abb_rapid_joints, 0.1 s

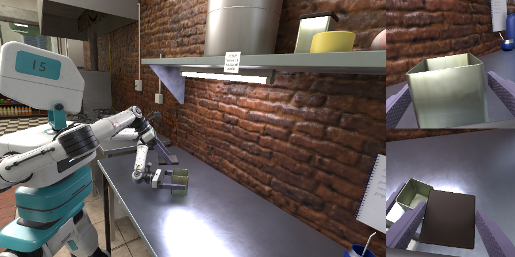R joints 117 -3 -88 84 -98 79 -110, 494 154 1133, 57 22 -79, 37 -93 1, 87. L joints 77 57 -124 121 -37 -84 -57, 557 284 948, 99 12 0, 12 -99 0, 128. Torso joints 348. Camera 714 -694 1522, -13 96 -26, 99 15 7
T_ROB_R: MoveAbsJ [117.1,-3.4,-87.9,84.5,-98.4,78.8,-110.4], vmax, fine, tool0;
T_ROB_R: g_MoveTo 86.7;
T_ROB_L: MoveAbsJ [76.6,56.6,-123.7,120.7,-37.4,-84.1,-57.3], vmax, fine, tool0;
T_ROB_L: g_MoveTo 128.0;
Set_torso [348.4];

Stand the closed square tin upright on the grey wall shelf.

T_ROB_R: g_MoveTo 76.8;
T_ROB_L: g_MoveTo 88.0;
